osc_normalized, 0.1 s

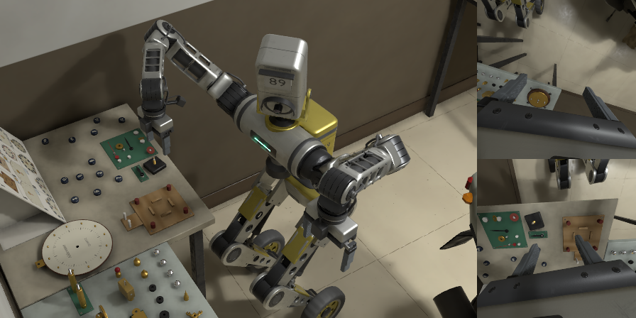R 350 -205 173, 0 0 -100, -6 100 0, 70. L 325 466 334, 0 0 -100, 0 100 0, 110. Base. Camera 1021 1009 1469, -45 -55 -70, -78 62 1

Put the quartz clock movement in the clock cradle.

[-0.029, -0.109, -0.118, -0.002, 0.005, 0.009, -0.27, 0.000, 0.000, 0.000, 0.000, 0.000, 0.000, -1.00, 0.000, 0.000, 0.000]
